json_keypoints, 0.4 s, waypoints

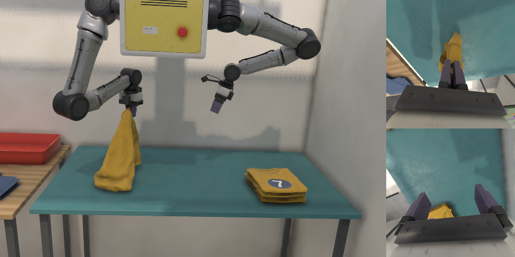R 202 -233 310, 6 34 -94, 99 -17 0, 94. L 211 149 258, 2 -1 -100, -43 -90 0, 6. Base. Camera -1334 -50 668, 96 -5 -29, -4 -100 5
{"right": {"points": [195.4, -273.1, 422.5, 146.1, -223.5, 309.5, 258.6, -242.3, 309.8]}, "left": {"points": [208.4, 149.6, 378.0, 205.2, 137.5, 258.0, 216.2, 160.5, 258.0]}, "base": [0.0, 0.0, 0.000]}

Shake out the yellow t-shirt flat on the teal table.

{"right": {"points": [195.5, -273.1, 422.5, 146.3, -223.5, 309.5, 258.7, -242.3, 309.8]}, "left": {"points": [253.6, 154.0, 432.3, 258.0, 138.3, 312.6, 267.2, 163.7, 312.7]}}
